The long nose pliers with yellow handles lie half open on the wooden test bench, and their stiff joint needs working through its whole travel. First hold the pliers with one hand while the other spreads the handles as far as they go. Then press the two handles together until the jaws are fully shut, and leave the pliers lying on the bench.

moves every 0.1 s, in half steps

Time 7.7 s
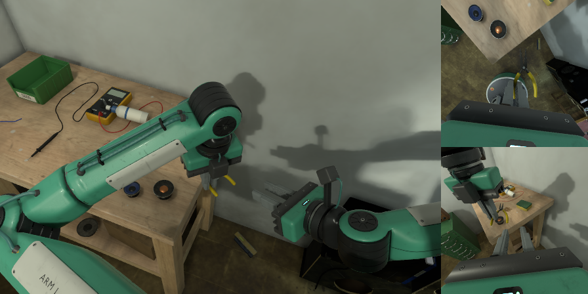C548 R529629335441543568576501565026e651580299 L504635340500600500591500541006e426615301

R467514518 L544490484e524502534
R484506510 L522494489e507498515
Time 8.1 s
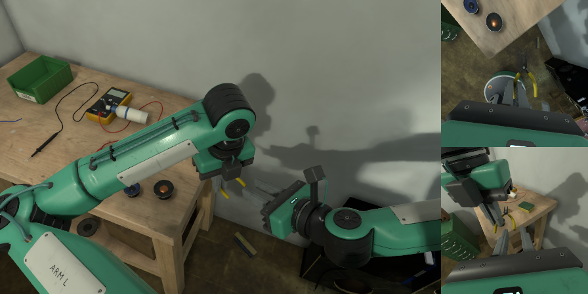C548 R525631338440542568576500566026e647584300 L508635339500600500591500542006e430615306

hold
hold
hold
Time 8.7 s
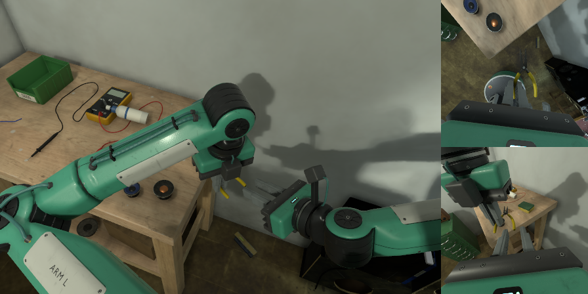C548 R526631338441542568576500565026e648584300 L508635339500600500591500542006e429615305

hold
hold
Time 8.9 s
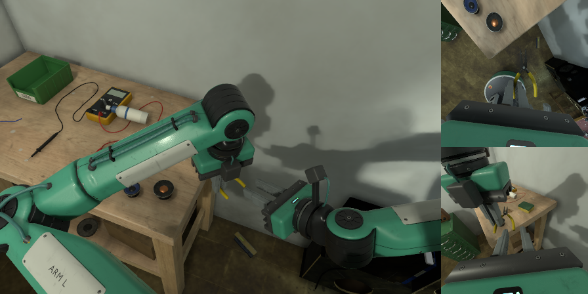C548 R526630337441542568576500565026e648583300 L508635339500600500591500542006e429615305

R493500506
R486504511
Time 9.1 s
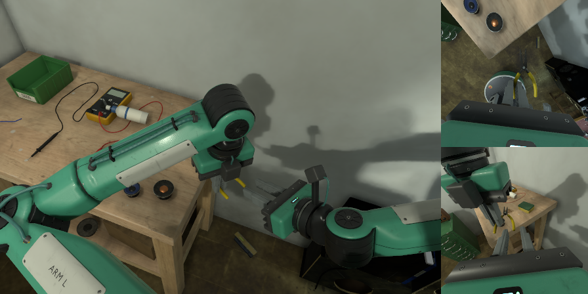C548 R525631338441542568576500565026e647584300 L508635339500600500591500542006e429615305

R478510519
R474512522
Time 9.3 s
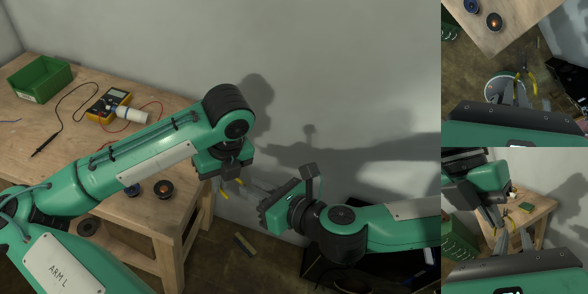C548 R523632340441542568576500565026e645585301 L508635339500600500591500542006e429615305

R476512522
R485508516
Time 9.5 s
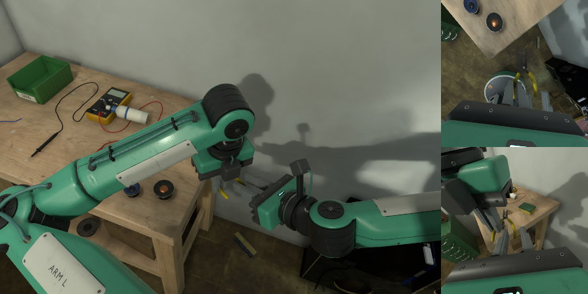C548 R520633343441542568576500565026e642586301 L508635339500600500591500542006e429615305

R493504508
hold
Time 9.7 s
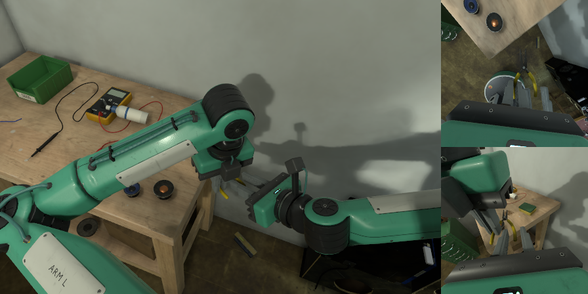C548 R519634344441542568576500565026e641586302 L508635339500600500591500542006e429615305

hold
R502498498500500500493
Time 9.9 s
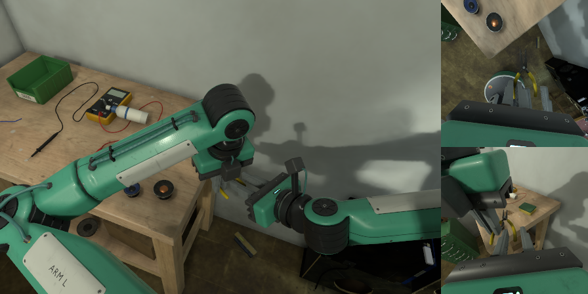C548 R519634344441542568576500565026e641587302 L508635339500600500591500542006e429615305

hold
hold
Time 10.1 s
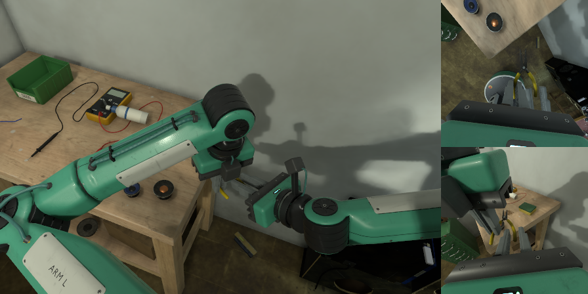C548 R519634344441542568576500565019e641587302 L508635339500600500591500542006e429615305

hold
R501498496500500500481
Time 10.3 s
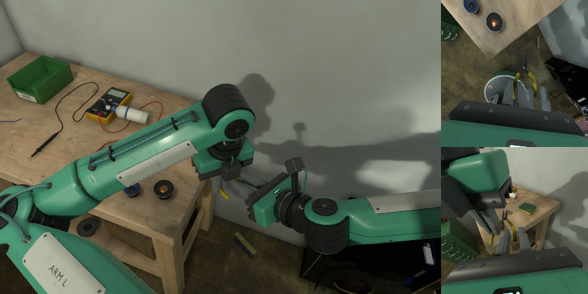C548 R519634344441542568576500565009e641586302 L508635339500600500591500542006e429615305

hold
hold
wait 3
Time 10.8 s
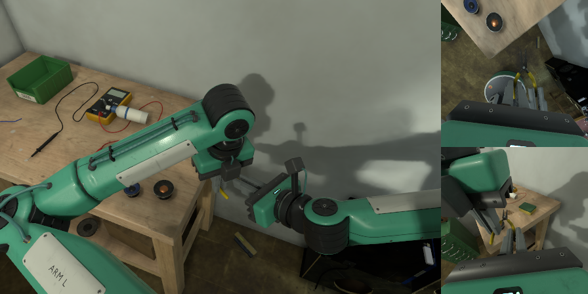C548 R519634344441542568576501565007e641586302 L508635339500600500591500542006e429615305

R502496502502490500500
R506498507502480500500
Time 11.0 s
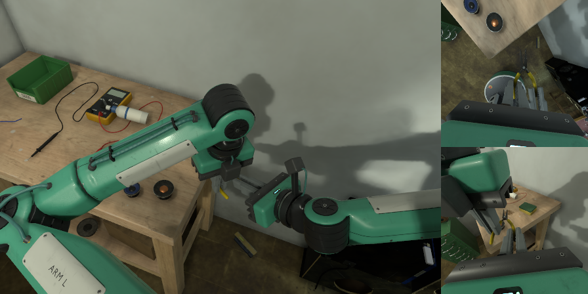C548 R519634344439542567574500567007e642586301 L508635339500600500591500542006e429615305

R507498513500472500500
R507500515500468500500e527490494
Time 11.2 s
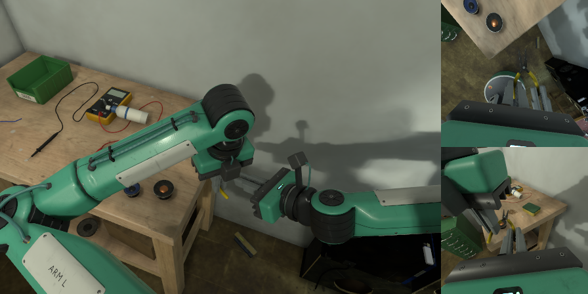C548 R520634346432542560567500575007e645585301 L508635339500600500591500542006e429615305

R505498515500470498500e521496495 L502496498
R505498511500476500500e512498497
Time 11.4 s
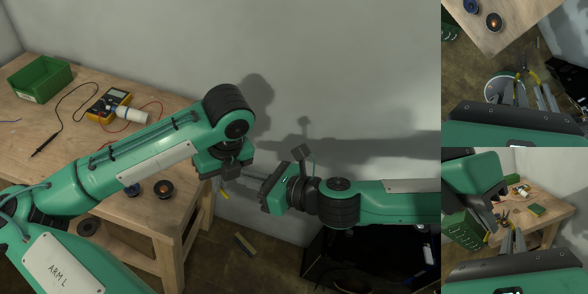C548 R520634348425542551557500582007e648584300 L508635339500600500591500542006e429615305

R503498505500488500500e504500499
hold
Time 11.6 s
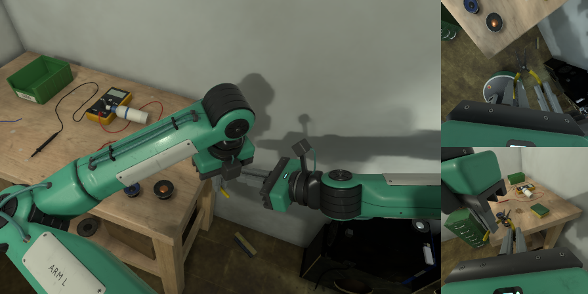C548 R520634348423542547553501585007e649584300 L508635339500600500590499543006e429615305

hold
hold
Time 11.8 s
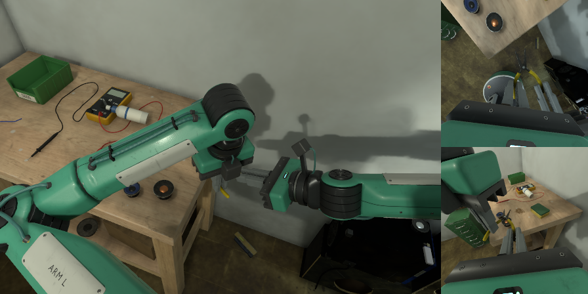C548 R520634348423542547553501585007e649585300 L508635339501600500590499543006e429615305

R503498497502504500500
R503498495502512500500
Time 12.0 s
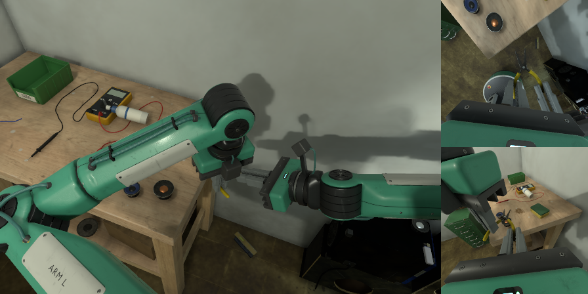C548 R520634348423542548554500584007e649585300 L508635339500600500590499543006e429615305

R500498490500522500500
R497498484500530500500
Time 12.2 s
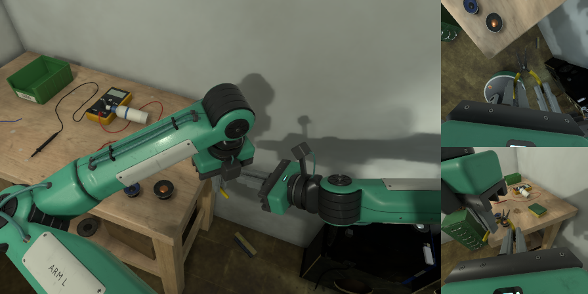C548 R520634347427542553559500581007e649589300 L508635339500600500591500542006e429615305

R494498481500536500500
R494496481500538500500
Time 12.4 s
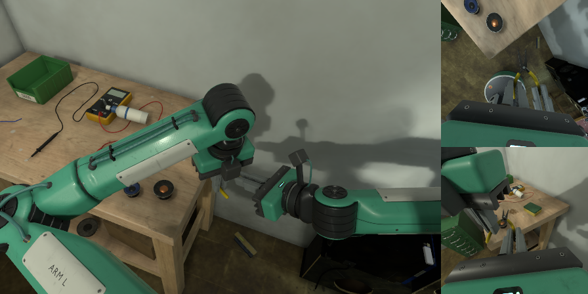C548 R520634346434543562569500572007e646593301 L508635339500600500591500542006e429615305

R494496481500536500500
R492496481500536500500
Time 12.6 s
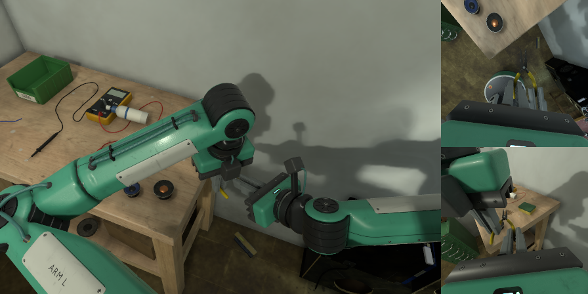C548 R519634344443543570578500563007e641595302 L508635339500600500591500542006e429615305

R490496482502536502500
R490496482502534502500
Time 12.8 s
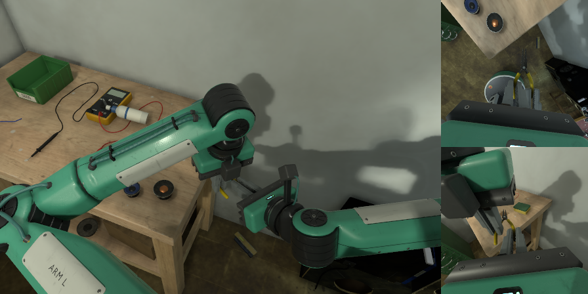C548 R518634342453543577586500552007e635597303 L508635339500600500591500542006e429615305

R491496486500526502500
R493496489500516500500
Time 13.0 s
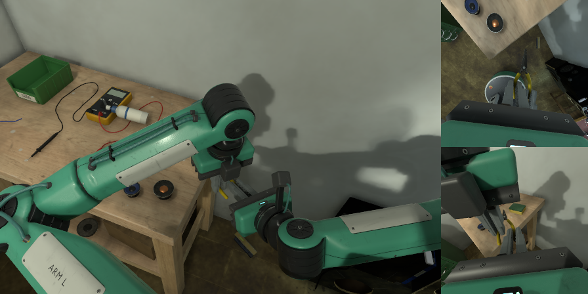C548 R517634341461543582590500543007e630598303 L508635339499600500591501541006e429615305

hold
R496496493500504502500
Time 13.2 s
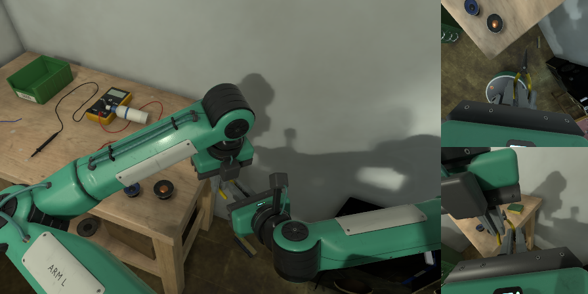C548 R517634341464543583592499540007e628597303 L508635339499600500592501540006e429615305

hold
hold
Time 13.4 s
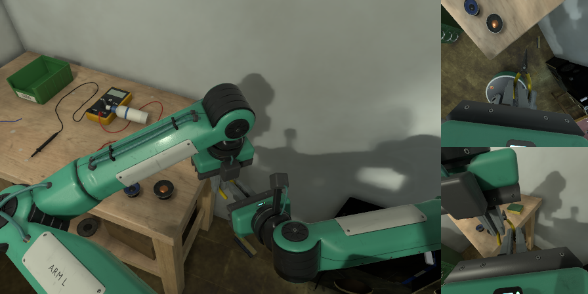C548 R517634341464543583592500540007e628598303 L508635339499600500592501540006e429615305

R497496495500496502510
R499496496500492502509
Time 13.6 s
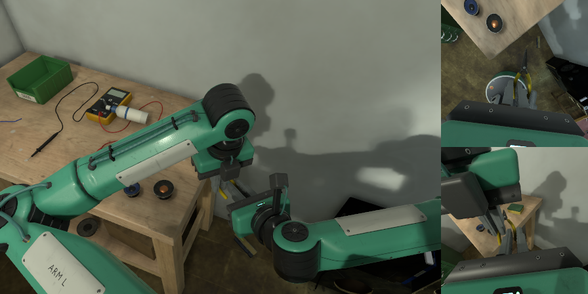C548 R517634341463543583591500541017e628597303 L508635339500600500591500541006e429615305

R504498499500494500500
hold
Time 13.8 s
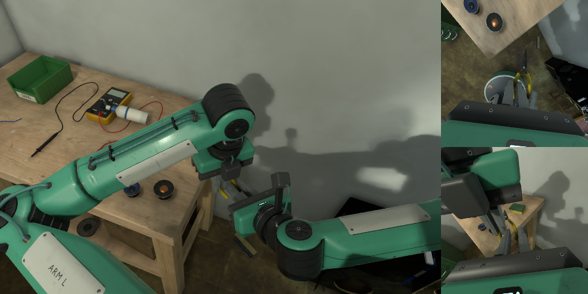C548 R517634341461542582590500543016e630597303 L508635339500600500591500542006e429615305

hold
hold
hold
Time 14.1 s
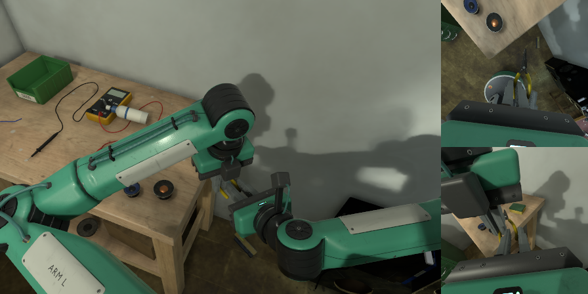C548 R517634341461543581590500543016e630597303 L508635339500600500591500542006e429615305

hold
R506494490 L496498509
R510490481 L488498521e490480494
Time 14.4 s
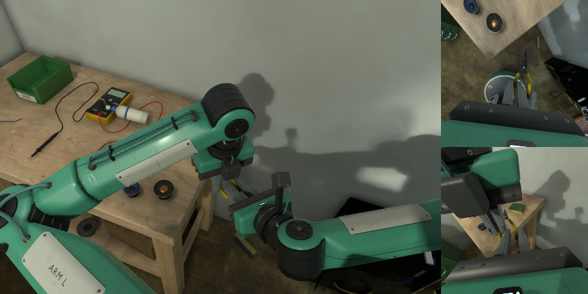C548 R517634340461543581590500543016e630597303 L508635340500600500591500542006e429615305

R516482470 L476498538e483464487
R520478459500500500527 L459500548e479466478
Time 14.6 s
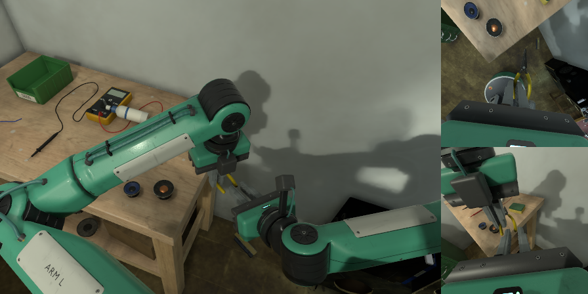C548 R519632338461543581590500543016e631596303 L505635343500600500591500542006e428611304

R522474452 L432506546502510500500
R524472450500500502540 L406514537502520500500
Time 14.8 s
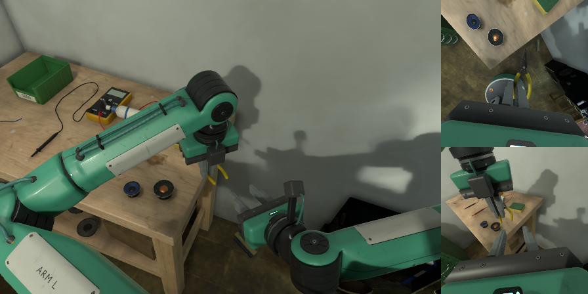C548 R521630333461543581590500544043e633595303 L499636349500600500592500539006e424607300

R524474452500500500540 L387518527502530500500
R521476454500500500540 L382522524500536502500
